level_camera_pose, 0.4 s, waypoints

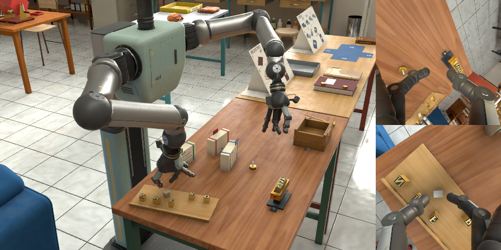R -104 839 1197, -18 95 27, 83 -1 56, 27, tips 0 -23 145, 23 102 129, 0 22 147, -23 101 131. L 341 737 1379, 6 85 -53, 32 -52 -79, 28, tips 0 23 145, 23 -101 131, 0 -22 147, -23 -101 131. Base. Camera 1714, -1 46 89, 100 3 0
R474710549482595527583499556027t500500500i500500500m500500500r500500500 L585684595506585447532448421028t500500500i500500500m500500500r500500500 B500500500

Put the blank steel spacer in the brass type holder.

R473711549482594528584500555027r500502498 L585685595506585448532449421028i500497497m500499500r500497497
